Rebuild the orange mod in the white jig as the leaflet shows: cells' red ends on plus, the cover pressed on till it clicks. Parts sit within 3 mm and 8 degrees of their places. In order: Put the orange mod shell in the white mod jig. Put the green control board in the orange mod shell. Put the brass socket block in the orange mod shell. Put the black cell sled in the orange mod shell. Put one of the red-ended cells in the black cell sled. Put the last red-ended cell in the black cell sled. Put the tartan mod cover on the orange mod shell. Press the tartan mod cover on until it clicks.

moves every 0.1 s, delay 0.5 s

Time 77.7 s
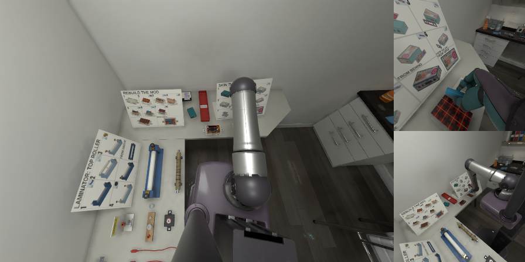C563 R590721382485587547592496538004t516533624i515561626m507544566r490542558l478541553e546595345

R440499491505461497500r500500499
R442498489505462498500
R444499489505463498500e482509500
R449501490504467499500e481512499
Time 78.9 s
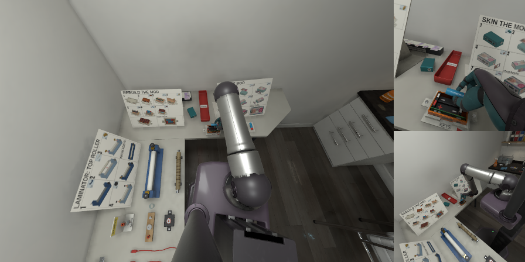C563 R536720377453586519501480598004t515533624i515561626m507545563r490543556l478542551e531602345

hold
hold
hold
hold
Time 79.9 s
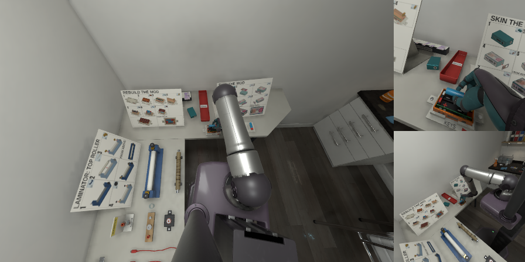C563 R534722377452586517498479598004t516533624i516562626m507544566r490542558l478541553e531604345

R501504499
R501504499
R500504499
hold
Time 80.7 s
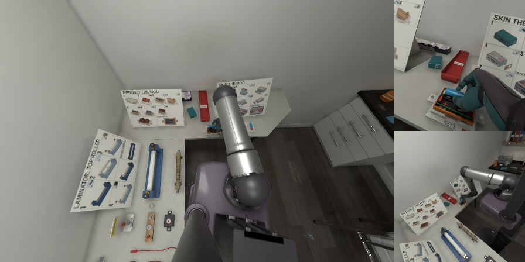C563 R534724377452586516495479598005t516532624i516561626m507544566r490542558l478541553e531606345

R502501499500500503500
R503502499499500505500
hold
R502500499500500503500
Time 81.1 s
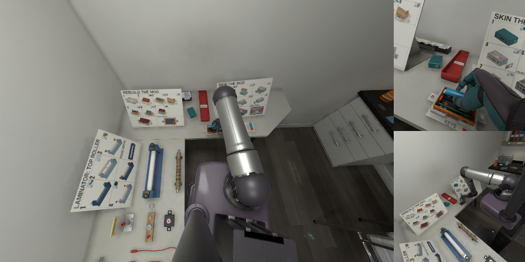C563 R533725377452586516495479598005t516532624i516561626m507544566r490542558l478541553e531606345

hold
hold
hold
Rt501505499i500495499
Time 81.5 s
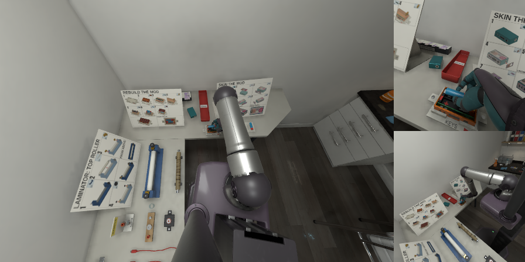C563 R533725377449585516495479598005t516532624i516561626m507544566r490542558l478541553e533608346

Rt500502500i500498500
Rt500499500i500501500
Rt500497500i500503500
Rt500495500i500505500
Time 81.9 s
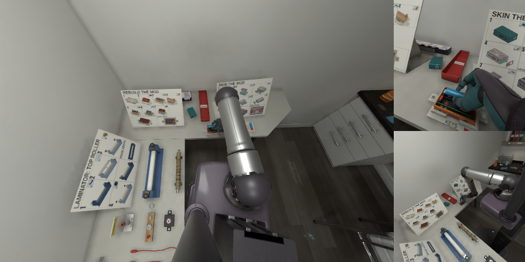C563 R533725377447584516496479598005t516532624i516561626m507544566r490542558l478541553e534608346

Ri500505500m500500502r500500502l500499502
Rl500499504
Rm500498504r500497504
Rm500498504r500498504l500500503
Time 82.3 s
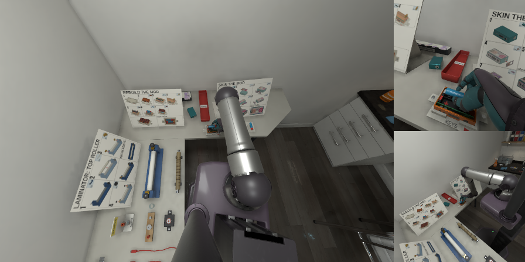C563 R533725377447584516496479598007t515531625i516562626m507544566r490542558l478541553e534608346

Rm500499504
Rr500500502l501500502
Rm499500502r500500502
Rm499501502
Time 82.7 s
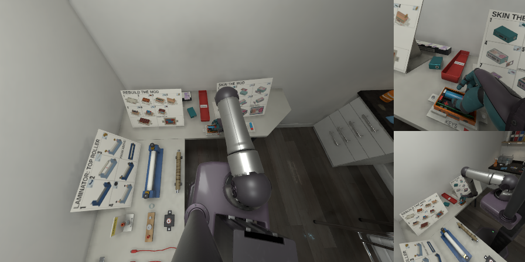C563 R533725377447584516496479598013t515527625i516567626m507543568r490541561l478540556e534608346

Rr500501501
Rr500501501
Rm500501501
R501498499
R501497499
R501496499
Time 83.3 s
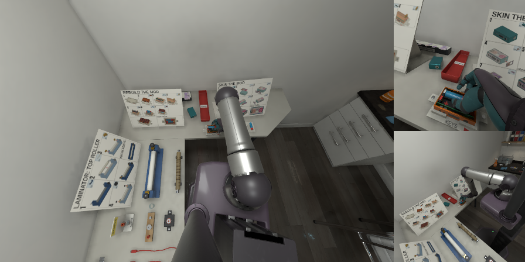C563 R533725377447584516496479598013t515527625i516567626m506543573r490540566l479540559e534608346

R500496499
R500496499
hold
hold
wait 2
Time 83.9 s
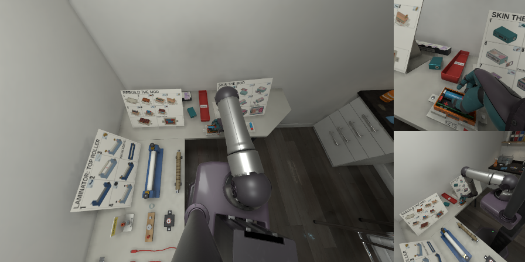C563 R533725377447584516496479598013t515527625i516567626m506544574r490540566l479540559e534607346

hold
R508490499500497498500
R516483499500493496500
R531481500500487492500
R544487501499481489500i499499500e508496501
R556494501500476484500e509505501
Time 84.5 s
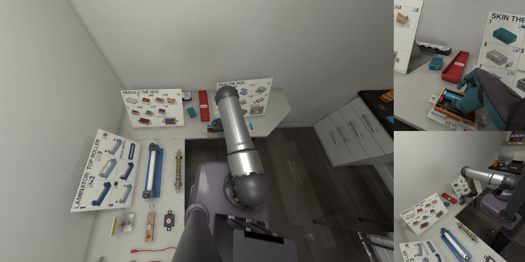C563 R533724377447584516496479598013t515527625i516567626m506544574r490540566l479540559e534607346

R562497501501474481500e512512502
R563498499503473479500i500499499e512514502
R561496498505472478500
R556496498507472478500
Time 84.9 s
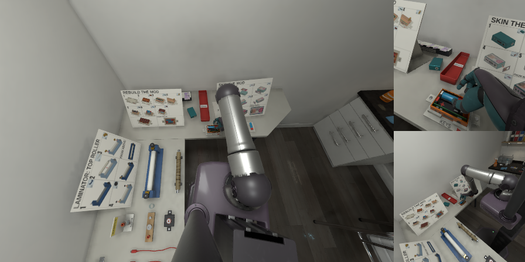C563 R539720377451586511486479597013t515527625i516567626m506544574r490540566l479540559e535603346

R553497498509472478500
R548496499511471480500
R546497499513470481500
R544497500514470483500
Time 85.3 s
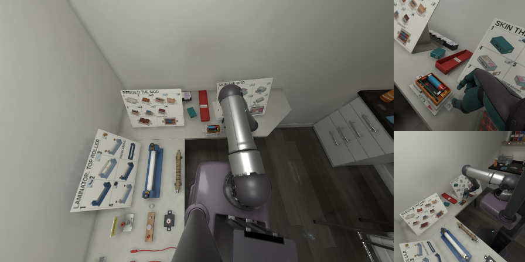C563 R559720377468595501455484588013t515527625i515566625m506544574r490540566l479540559e538608346

R544498500516470485500e518518499
R544498500517469487500
R545499500518469489500
R547499500519469490500
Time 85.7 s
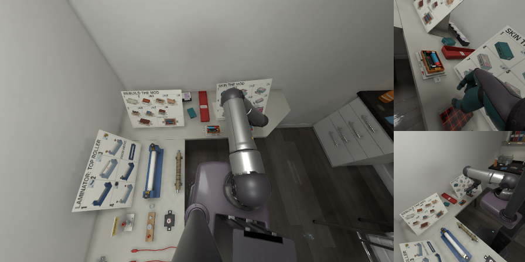C563 R577720377491599505427490567013t515527625i515566625m506544574r490540566l479540559e542612346

R548500500519471492500
R545503500518474495500
R539505500515478497500
R528508500511485498500
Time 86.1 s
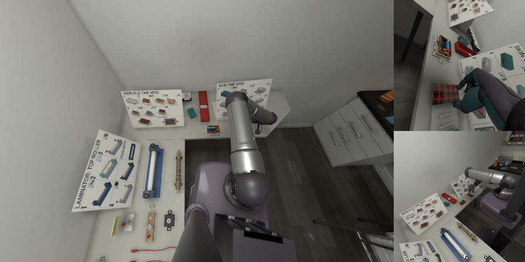C563 R591719378503598522407495537013t515527625i515566625m506544574r490540566l479540559e550618346

R517509499507491499500
R509507499504495499500
R504505499
hold
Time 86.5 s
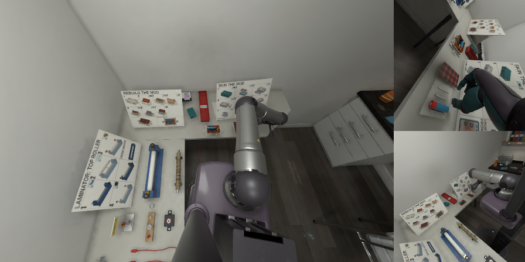C563 R606719380501591542400499505013t515527625i515566625m506544574r490540566l479540559e564624343

R501501499
hold
hold
hold
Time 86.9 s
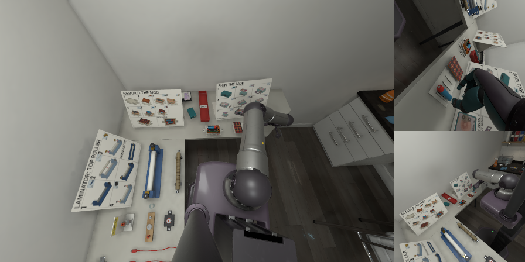C563 R612722380497587549400500494013t515527625i515566625m506544574r490540566l479540559e570628341

hold
hold
hold
hold
R498499500
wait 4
R499505499
